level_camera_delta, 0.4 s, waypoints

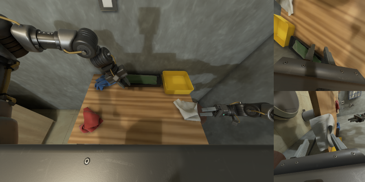R 453 609 247, -93 36 7, -36 -93 2, 75. L -67 442 354, 43 90 -1, -88 41 -24, 30. Base. Head 0 55. Camera 602, 0 82 57, 100 0 0

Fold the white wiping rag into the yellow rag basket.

R486502506502500528500 L500500500 B500500500
